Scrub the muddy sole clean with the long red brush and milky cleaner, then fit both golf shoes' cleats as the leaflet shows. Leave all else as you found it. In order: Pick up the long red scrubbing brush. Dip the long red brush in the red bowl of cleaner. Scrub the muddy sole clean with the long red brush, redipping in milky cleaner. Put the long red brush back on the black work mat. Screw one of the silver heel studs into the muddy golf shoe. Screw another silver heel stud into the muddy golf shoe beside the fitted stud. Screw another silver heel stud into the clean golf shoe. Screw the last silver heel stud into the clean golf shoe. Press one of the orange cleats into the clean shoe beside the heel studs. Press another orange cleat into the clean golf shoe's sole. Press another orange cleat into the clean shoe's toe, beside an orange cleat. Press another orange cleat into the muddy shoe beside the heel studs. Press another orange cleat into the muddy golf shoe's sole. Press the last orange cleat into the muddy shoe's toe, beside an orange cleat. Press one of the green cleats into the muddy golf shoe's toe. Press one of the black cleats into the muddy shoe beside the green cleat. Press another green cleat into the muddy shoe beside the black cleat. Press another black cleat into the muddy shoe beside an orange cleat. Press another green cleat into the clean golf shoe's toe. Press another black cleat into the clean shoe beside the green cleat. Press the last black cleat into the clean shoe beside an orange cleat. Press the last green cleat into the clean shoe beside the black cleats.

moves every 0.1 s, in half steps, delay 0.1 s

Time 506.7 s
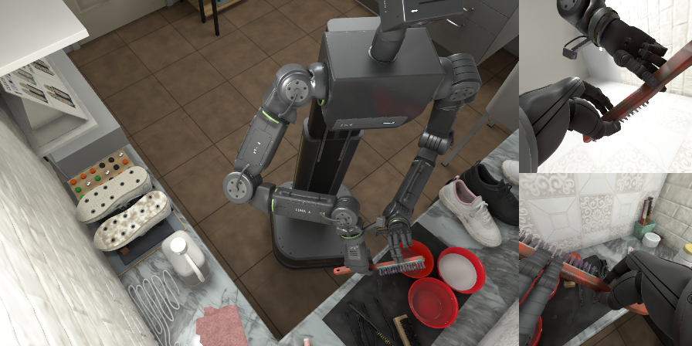C561 R581757319555583498482510402002t512529604i513549605m505538553r492534548l482534544e490730369 L598746320504493400549587496022t515479605i520445606m506444605r491464547l482465543e647750424

Rr499501499l500501499 Lm499493500r500501503
Lr500502503l501502504
Lt499501500r500501504l500500503
Lt499500500r500501504
L500500506l500500501
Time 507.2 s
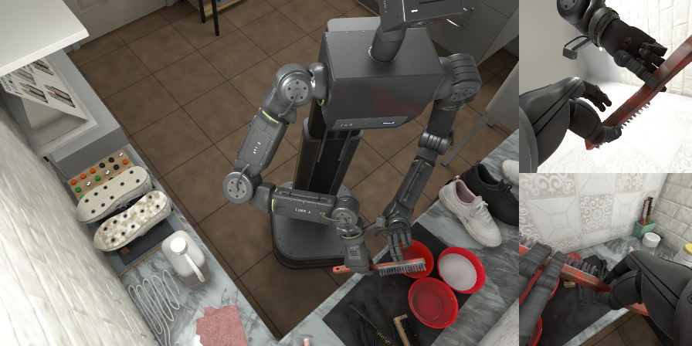C561 R581757319555583498482510402002t512529604i513549605m505538553r491535547l482535543e490730369 L598746321504493400549587496035t514485604i520437606m505438605r492466553l482466548e647750424

L499500522t499499500r500500502l500500501
L500500544
L508496566
L519490579l501500501
L531482573
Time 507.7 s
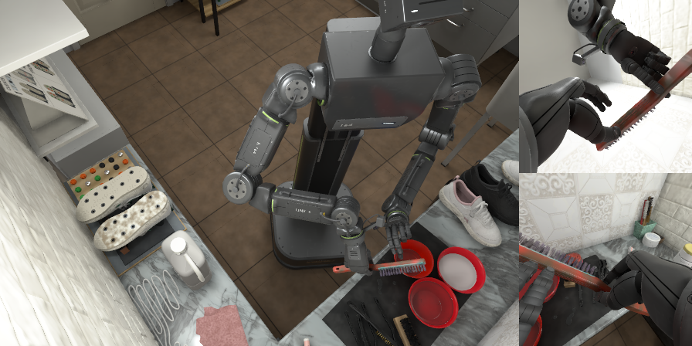C561 R581757319556583498482510402002t512529604i513549605m505538553r491535547l482535543e490730369 L599746330504494400549587496034t513484604i520437606m505437605r492466555l482466549e650748432

L534478559
Rt505523491r500501500 L525484535l500501500
L513490518
hold
hold
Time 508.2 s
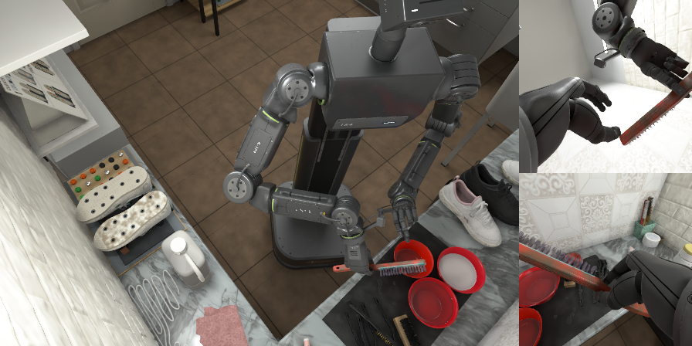C561 R581757319555583498482510402002t513529604i513549605m505538553r491536547l482535543e490730369 L604743337503494400549587496034t513484604i520437606m505437605r492466555l482467550e655745439

hold
R500498502
Lt500502500i500497500m500499500
Lt500512501i500485499m500491500r500501504l501500502
Lt498529498i499468494m499476498r499492525l501500512
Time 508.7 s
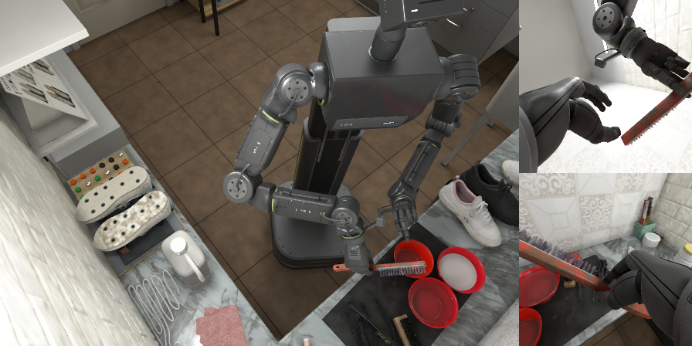C561 R581757319555583498482510402002t513529605i513549605m505538553r491536547l482535543e490730369 L604743337504493400549587496039t513486605i520434606m505436605r492467556l482467550e655745439

Lt500539490i498460487m499461491r496461541l497482534
Lt499534486i497470488m498463487r498434533l492449534
Lt499522487i498481489r499434511l492431511
Lt501510492m499488493l493442488
Lt501505495m500495496r501483493l498474485
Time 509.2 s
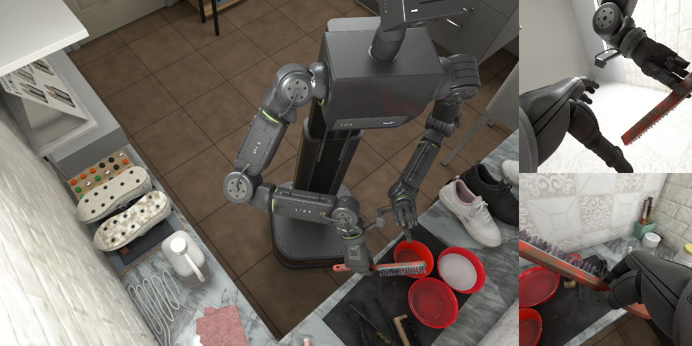C561 R581757319555583498482510402002t513529605i513549605m505538553r491536547l482535543e490730369 L603743337504493400549587496081t511529592i517392591m503392593r489399593l474405580e655745439

Lm500497498r500490495l501492492
R500504502498496502500 L504498502500502496500t500496503i500506505m500505504r500501503l503502502
R500512500496490508500 L512498502504506488500t500496504i500506505m500505504l502501502
R500522500495480516500 L522494499507512480500t500491508i500511508m500510508r500511508l502507507
R500530500493472522500 L530492499511516472500t500490507i500507505m500505504r500506504l501503503
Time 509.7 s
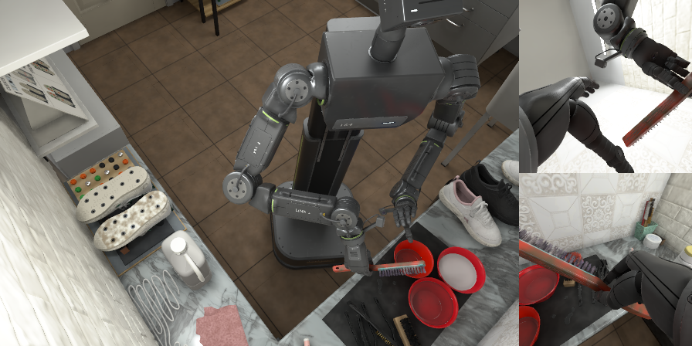C561 R581759318552585499486508401002t513529605i513549605m505538553r491536547l482535543e490730369 L605743337500495400554584496081t512526594i517397596m504395596r490397594l476400576e659743439

R500536500491468528500e499480478 L534490499513520467500i500506504m500505504r500505503l500504504
R498540498491466528500 L536490499513518463500t500497502m500501500l500502502
R498540498491466530500 L536490499515518461500t500495501i500508503m500505501
R498540498491466528500 L536488499515516461500t500503498i500501500m500503501
R498540500489466528500 L536488499515514461500t500499500i500501500m499500500
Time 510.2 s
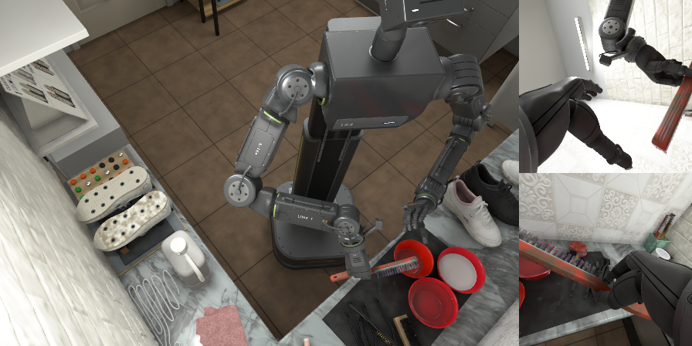C561 R580767318533594504510501400002t513529605i513549605m505538553r491536547l482535543e491726364 L612741336487507401573568495081t512517599i517406601m504402599r490401597l476404580e676732437

R498540500489466528500 L536488499515512461500t500491503i500504501m500501500
R500540500491464530500 L534488497517510461500t500501500i500498500m500500501
R500538500491464530500 L534488497516508459500t500497501i500499500m500501501
R500540498491466528500 L534488497516504459500t500490503i500504502m500503502
R502540498491466528500 L534488497514502459500t500502499i500499499m500500501
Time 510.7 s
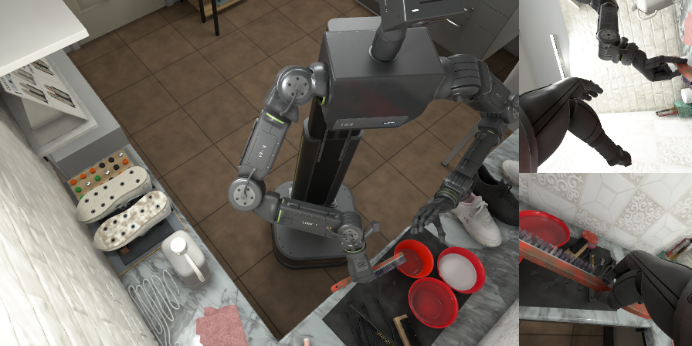C561 R579776317511599503535499406002t513529605i513549605m505538553r491536547l482535543e494725361 L620740335485523404590544496081t512514601i517405601m503403601r490401597l476405580e690718434

R504558494493472522500 L534488499514500459500
R506586488495482514500e536514495 L534488499516498459500
R507604482e542524504 L536486497516496459500
R507602480e544528508 L538486497514492459500i500499500
R507578486 L536486497513490463500
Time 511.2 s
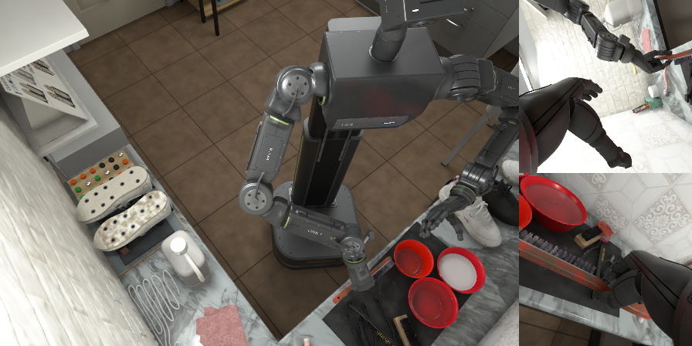C561 R581794314500600500547501412002t513529605i513549605m505538553r491536547l482535543e501727360 L628738334495537407599516501081t512518599i517403599m503402601r490401597l476405580e697707432

R504546494 L532488499511488468500t500501500
L524490499507490476500
hold
hold
hold
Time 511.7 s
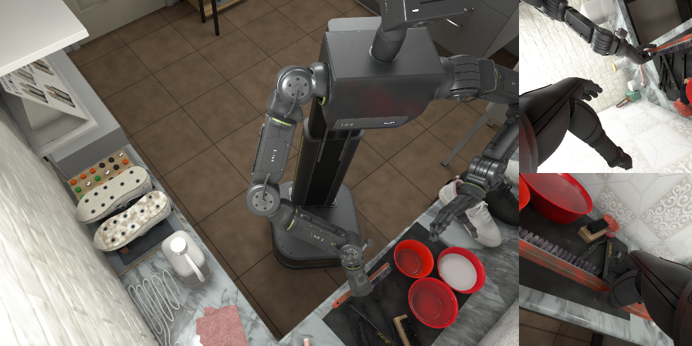C561 R581800313500600500547500412002t513529605i513549605m505538553r491536547l482535543e504729361 L633736334507542409600500508081t512519599i517403600m503402601r490401597l476405580e698704432

hold
hold
hold
R496498500 L496498504
hold
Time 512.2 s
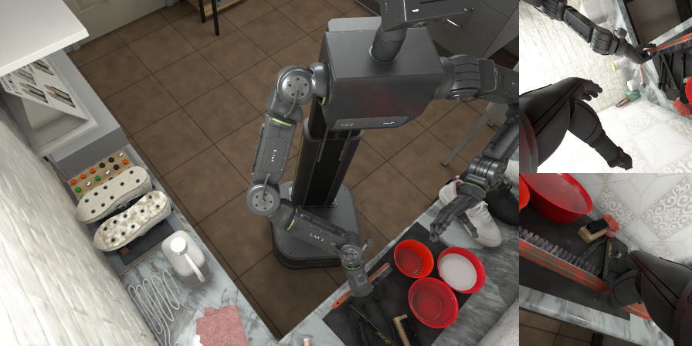C561 R581800313500600500547500412002t513529605i513549605m505538553r491536547l482535543e504730361 L633736334507541409600500508081t512519599i517403600m503402601r490401597l476405580e698704432

hold
hold
hold
R500516500504496494500
R500536500508492490500
